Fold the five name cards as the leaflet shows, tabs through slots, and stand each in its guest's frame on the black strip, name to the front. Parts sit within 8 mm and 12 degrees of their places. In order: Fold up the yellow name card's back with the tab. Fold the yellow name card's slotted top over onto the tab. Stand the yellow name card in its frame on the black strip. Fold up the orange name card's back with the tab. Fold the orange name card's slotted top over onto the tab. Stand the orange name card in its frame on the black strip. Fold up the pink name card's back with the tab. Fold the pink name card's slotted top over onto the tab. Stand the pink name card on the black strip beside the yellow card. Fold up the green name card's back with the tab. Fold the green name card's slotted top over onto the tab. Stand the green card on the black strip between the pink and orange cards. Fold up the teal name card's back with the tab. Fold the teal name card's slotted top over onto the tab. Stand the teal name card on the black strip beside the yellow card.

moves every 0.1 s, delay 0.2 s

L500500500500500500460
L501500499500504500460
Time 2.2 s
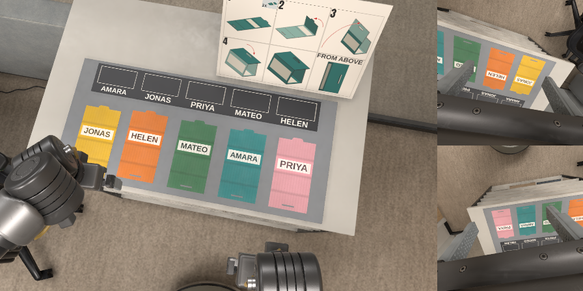C576 R521678233500600500401500512110e552606166 L431706275500600500401500512110e401634219

L503500497500510500460e502495496
L506499495500519499460
L509499493500527499460
L511500492500533499460
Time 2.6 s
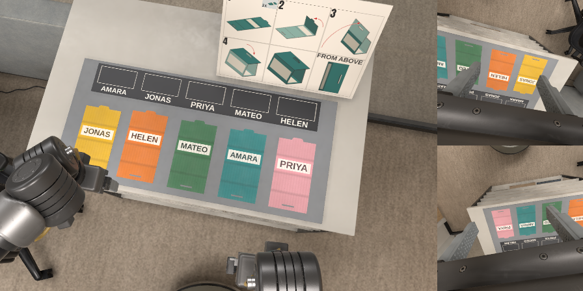C576 R521678234500600500401500511110e552606166 L432706274500600500402500521083e401633219

L512500492500536499460
L513500491500540499460
L514500490501545499467
L516500488501551498500e500497497
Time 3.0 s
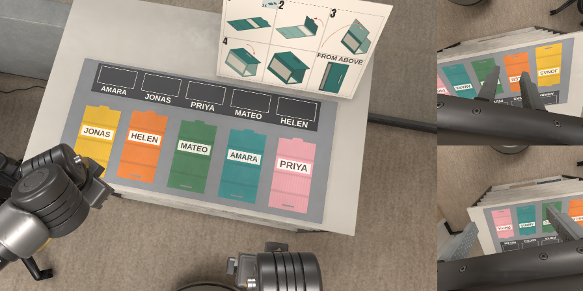C576 R521678234500600500401500511110e552606166 L437706271502600500423501564026e402631217

L517499487501555498500e500497497
L518499487501558498500e500499499
L519499487502559498500e501498498
L519500486502560498500e500500500
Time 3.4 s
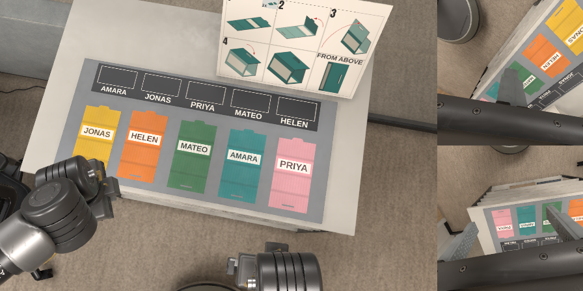C576 R521678233500600500401500511110e552606166 L443706266503600499485501599000e402629215

L519500486502559498500e502497498
L518500487502557497500e504494495
L517500488503553497500
L515500489503548498500e502497497
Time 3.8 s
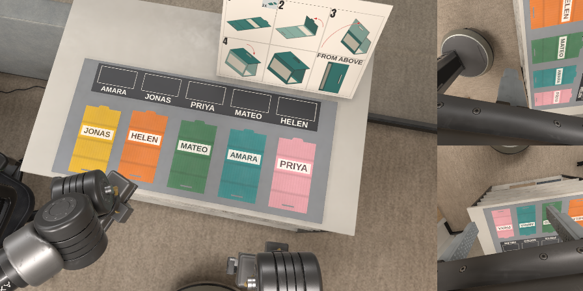C576 R521678233500600500401500511110e552605166 L451706261505600499564498577000e403628215

L513499490503542498500e501500500
L512500491502538498500
L511500492502535498500
L509500494502529499500
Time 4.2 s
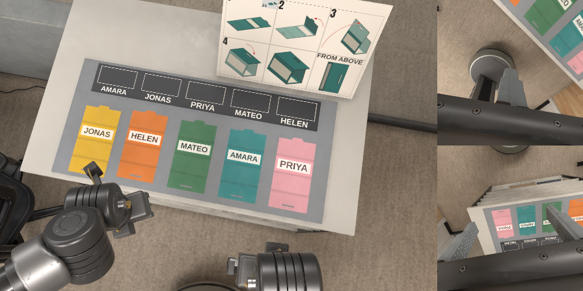C576 R521678233500600500401500511110e552605166 L457705256507600499597493522000e404626213

L507500495502522499500
L504500497501514499500
hold
L500500500
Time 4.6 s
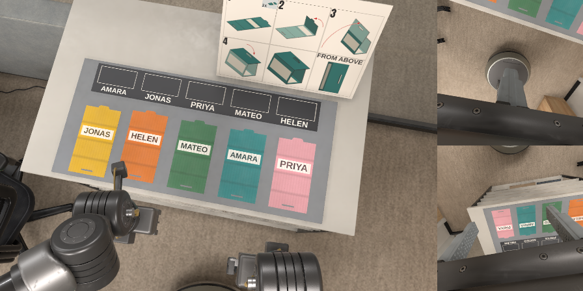C576 R521678233500600500401500511110e552606166 L461706254508600499598492484000e406625212

hold
hold
R500499499 L500499499
R500494500e500494500 L500494500e501493499
R500486500e500486500 L500485500e501484499
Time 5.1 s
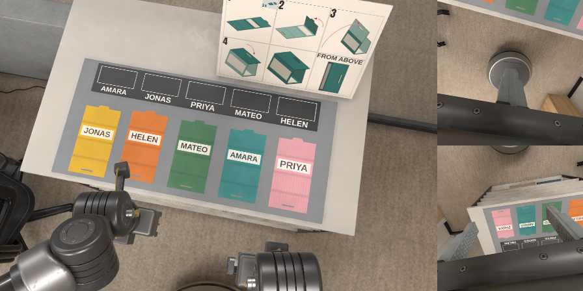C576 R521678233500600500401500511110e552606166 L461706254509600498598491481000e406625212

R500479500e500479500 L500479500e500479500
R500479499e501478500 L500479499e500479501
R500484499e501483500 L500485499e500484501
R500493500 L500493500
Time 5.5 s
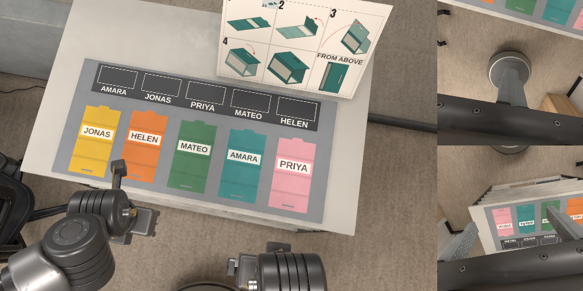C576 R521672233500600500401500511110e552601166 L461699254509600498598491481000e406620212

hold
hold
hold
hold
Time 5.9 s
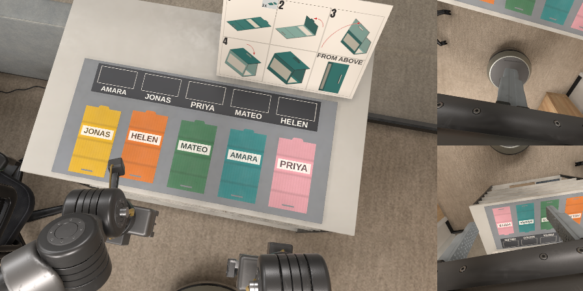C576 R521669233500600500401500511110e552597166 L461697254509600498598491481000e406616212

B500500501
B503500508
B507500519
B512500533
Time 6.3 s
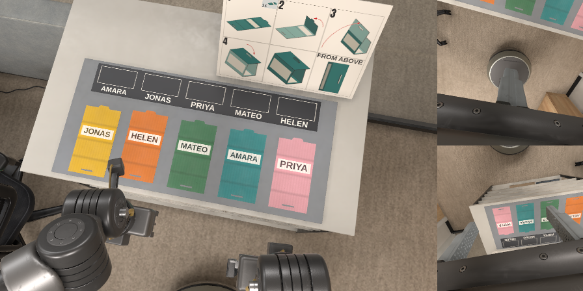C576 R521669233500600500401500511110e552597166 L461696254509600498598491482000e406616212

L498501502 B516501545
R498501502 B520501556
R497500501 B522501563
L498500500 B524502569
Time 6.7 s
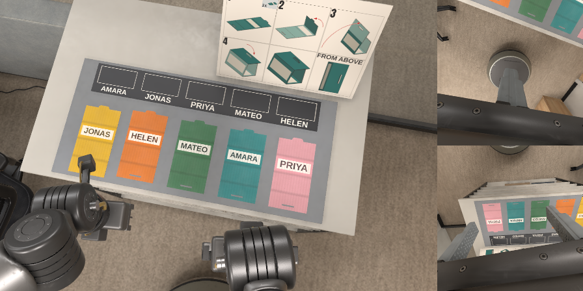C576 R509669243500600500400500500110e548597177 L447696256509600499599491493000e399616209

L499500499 B526502575
B528502577
B528502576
B526502573
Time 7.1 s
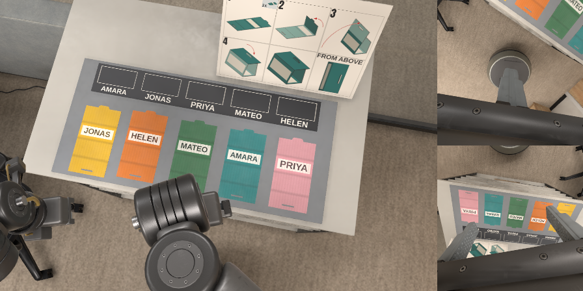C576 R484669256500600500402500479110e536597199 L420696256509600501599491514000e383616200

B524502567
B522501560
B518501549
R502500500 B513501539
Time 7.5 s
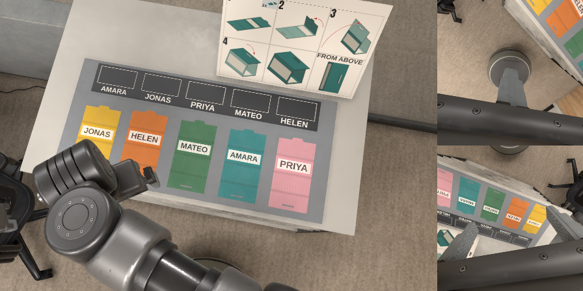C576 R456669264500600500409500459110e519597221 L393697251508600503593491534000e369616188

L502499500 B509501528
B505501514
R503499499 L503499500 B506500499
B515500480
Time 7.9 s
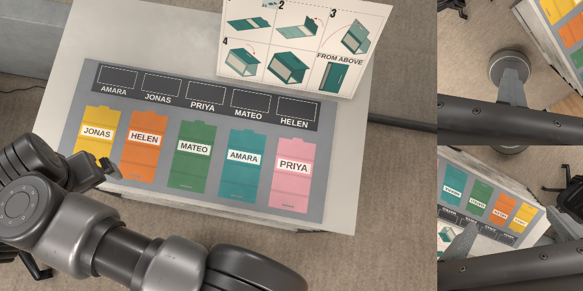C576 R442670266500600500414500449110e507597230 L381697246508600504589491544000e363616180

B529499462
L500502506 B540498446
R499504508 B547498437
R501502505 B548498437
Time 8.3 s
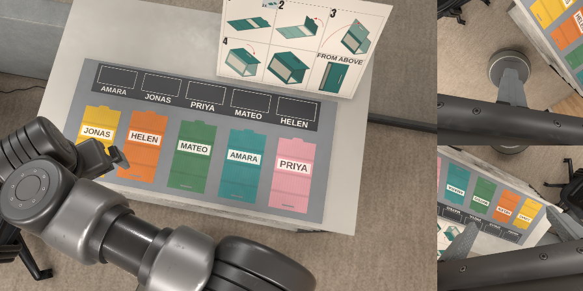C576 R446669274500600501410500456110e508597234 L385696259508600504592491537000e361616191

B543498443
B534499454
B522499470
B508500486
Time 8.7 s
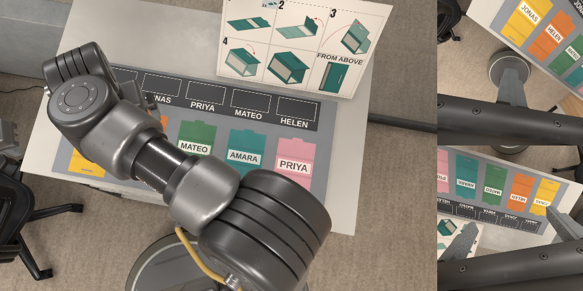C576 R459670298500600500404500472110e513597246 L395697293509600501597491521000e361616229

L498499496 B501500487
R499498495 B499500476
L501499499 B499500458
B500500445
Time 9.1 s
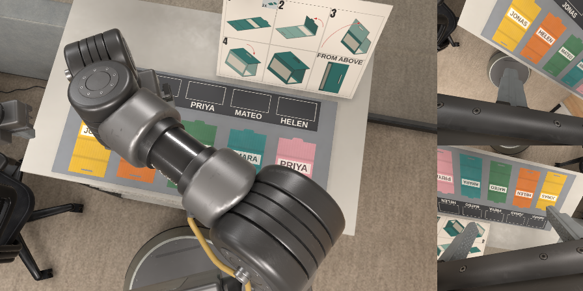C576 R465669300500600500402500478110e515597248 L401697300509600501598491515000e363616241

R504501503 B500500436
L502500501500501500500 B500500430
B500500430
B500500435
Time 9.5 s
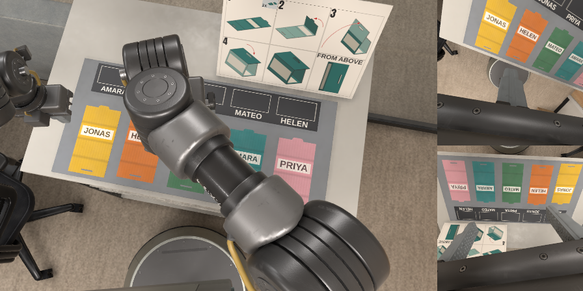C576 R485670299500600500400500495110e524597239 L421697309509600499600491498000e372616256

B500500445
B500500457
B500500471
R498500500 L498500500 B500500486
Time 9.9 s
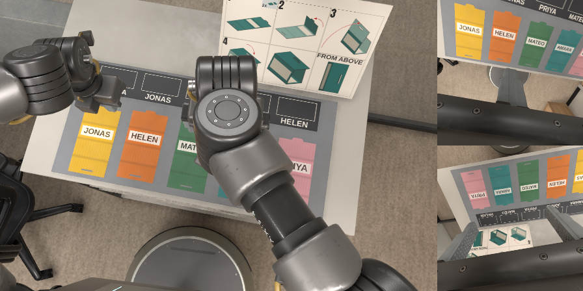C576 R505669293500600500401500513110e533597227 L445696315509600498597491479000e388616273

R497500500 L497500499500499500500
hold
hold
hold
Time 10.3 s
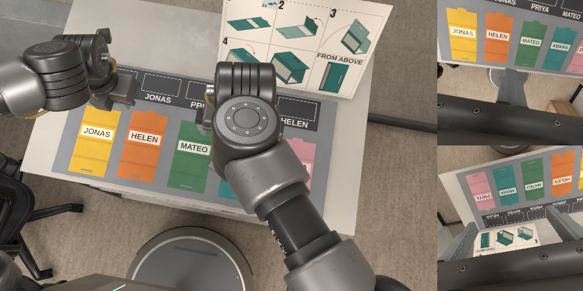C576 R509669291500600500401500517110e536597223 L449697315508600498597491476000e393616277

hold
hold
hold
R492507501500504502480 L495504503500504499500
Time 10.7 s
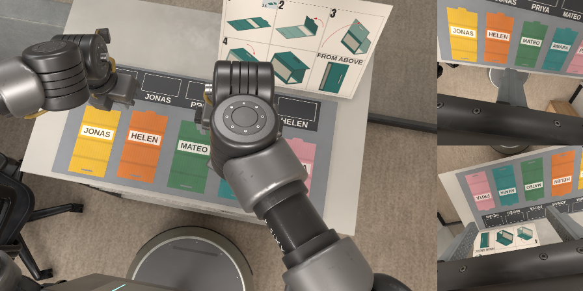C576 R509669292500600500401500517110e535597223 L449697315508600498597491476000e392616277

R484515503501509505500 L490510506501509498500
R474526505501515508500e525512525 L483516509501514497500e480513510
R467532507500519511500e530518535 L479520512501518497500e476518513
R461538509499523513500e529524541 L475524514502522496500e471524515
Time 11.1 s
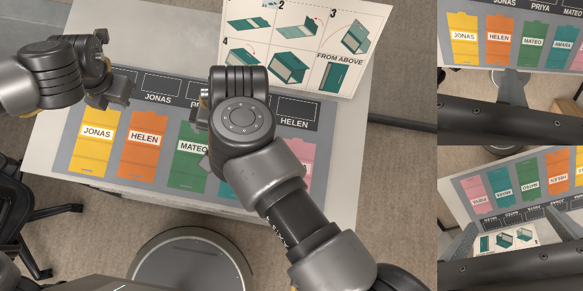C576 R504673292496600501403496525102e538598226 L447699317510599498594490468000e390617277

R456542510499525515500e523528542 L472527516503524495500e468529516
R449549510497529518500e518535548 L467531518503528494500e464533515
R442555510495532520500 L463535520504531493500e463537514
R438559512492534522500 L460537522506533493500e462541512
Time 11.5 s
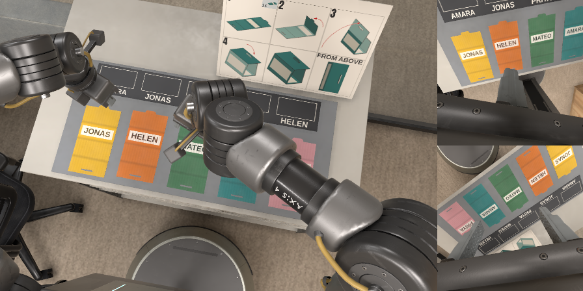C576 R488690296478598504419480555090e548606241 L436709323515599497579486440000e379626283

R435562513490534524500 L459539523507535493500e465539508
R435562512488533524500 L460538523507535492500e469538506
R438559511486531523500 L462537521507533492500e473537504
R446552510486527521500 L465532518507529493500e479532503
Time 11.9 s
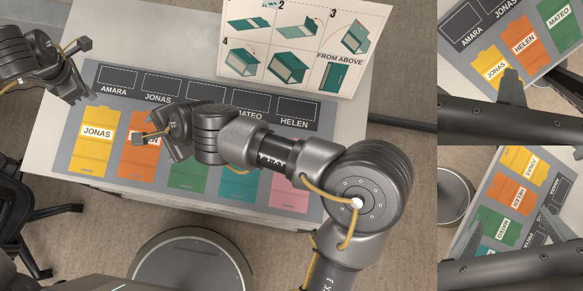C576 R463714300453588509461471587090e549626263 L420724331523597495541486410000e364642288

R452546509487523520500 L469528516508526494500e484527502
R459538507488519518500 L474523514507523495500e488523502
R465533506488516516500 L477519512506520496500
R471528506490512512500 L482516510505515497500
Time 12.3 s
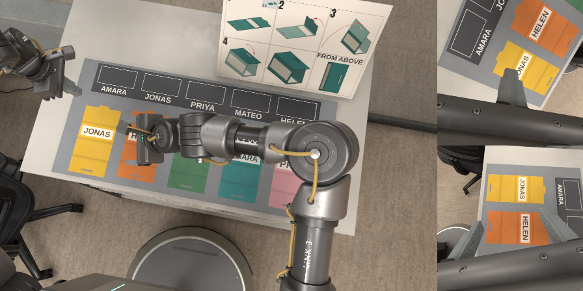C576 R441734304434574513502485599090e543652280 L406737339531595494502493400000e355655289

R476526505493508509500 L488516507504511497500
R479528503497505505500 L497522503502506498500
R482533503499502502500 L505528500
R484535503 L512533498
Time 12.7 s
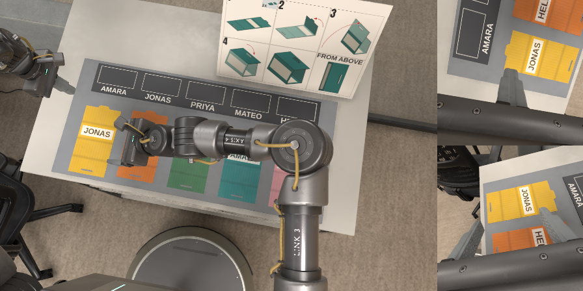C576 R430746306425565514519500598090e539672286 L399745342534594493481499402000e353661290

R487534503 L515534497
R491527502 L515528496501500500500
R494519501 L512520497
R497510500 L506510498
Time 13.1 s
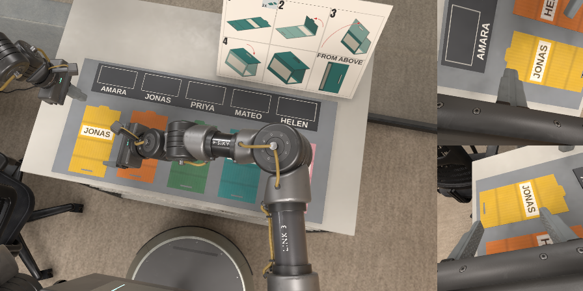C576 R423760307425564514519500598090e532685287 L404758342534594493481499402000e354668293

L502504499500500500500
hold
hold
hold
R494507502 L508508505
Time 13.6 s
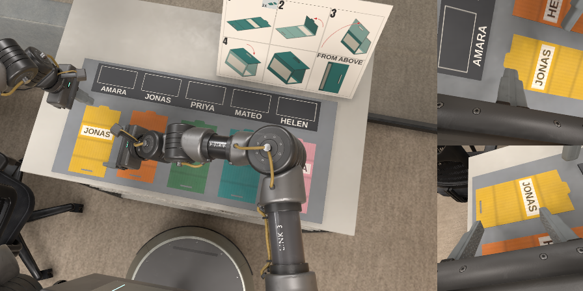C576 R422763308425564515519500598090e529689287 L406762341534594493480500402000e355672294

R489514504 L515517510
R485521505 L519526513
R487522505 L518528513
R491519502e486514498 L512523508
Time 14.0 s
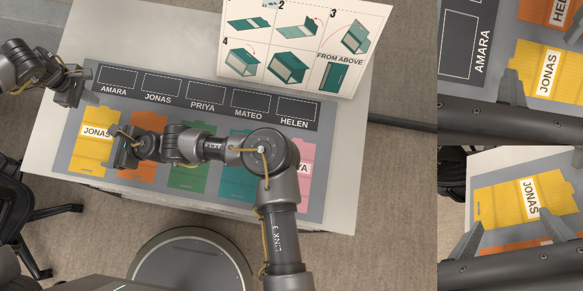C576 R419767309425564515519500598090e527692287 L410766344534594493480500402000e358674296

R497512501e492508499 L504514502
R500508500 L500507499
R500506499 L500504498
R500505499 L500502496
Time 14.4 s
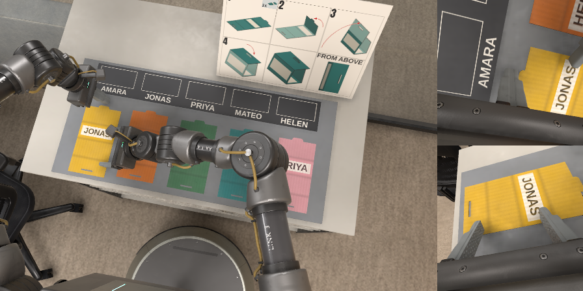C576 R416774310425564515519500598090e521698286 L414775347534594493480500402000e365680300

R501505500 L499501494
L498499496
L498497498
L498492497
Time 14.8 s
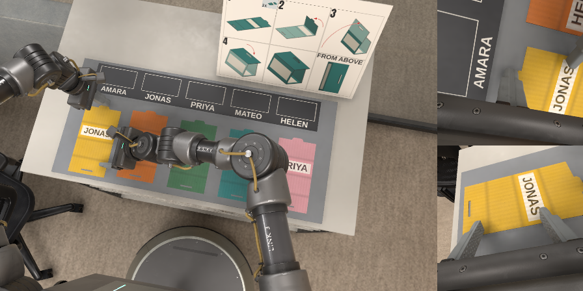C576 R416774310424564515519500598090e521699286 L414775345534594494481501402000e363681300

L498488496
L498484493
L498483492
L499496498
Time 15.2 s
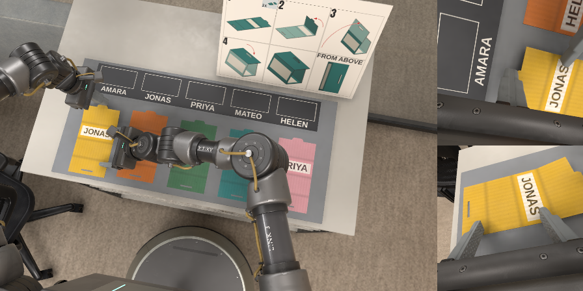C576 R416774310424563515519500598090e522699286 L414772344534594494481501402000e362679299

L501511506
L501519508
L501516505
L500508500
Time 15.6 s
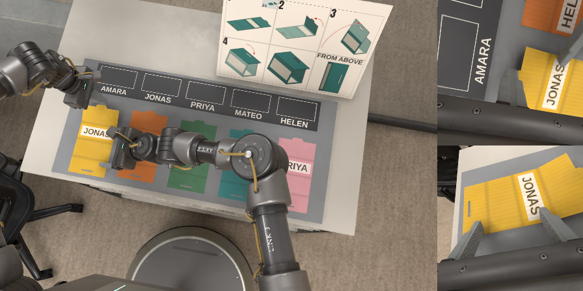C576 R416774310424563515519500598090e521699286 L414772345534594494481500402000e362678299

R501505499500500499460 L499501497
R501505499500500499460 L499493496
R501505500500500499460 L498487495
L498480489
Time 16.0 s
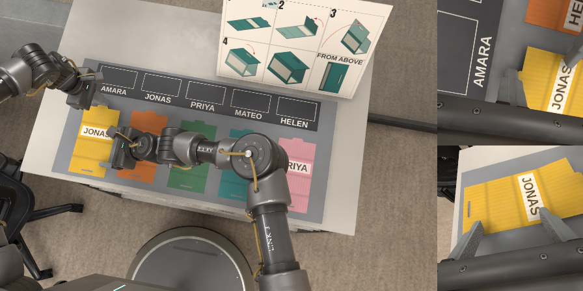C576 R416774310424563515519500598090e522699286 L414774345534594494481500402000e363680299

R501505500500500498460 L496477483
R503505503500500498460 L495481477
R501505500499500498460 L494488472
R501505499499500499468 L493496468e477493485
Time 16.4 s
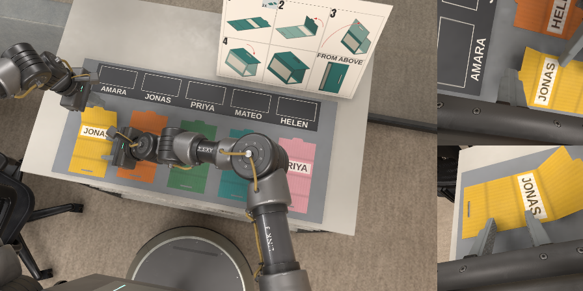C576 R416774310424563515519500598039e522699286 L413766340534594494481501402000e358675297

L493501468
L494509471
L495515474
L495519480
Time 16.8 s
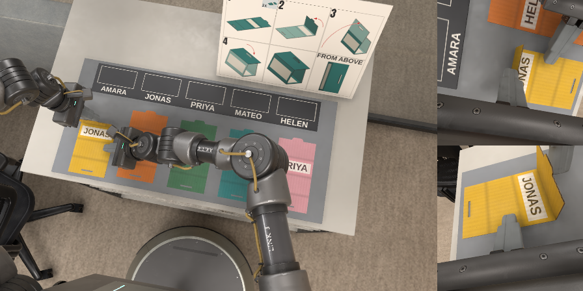C576 R416774309424563515519500598000e522699286 L410764328534594494481501402000e349672291

L496520486
L498518492
L499512496
L500501499
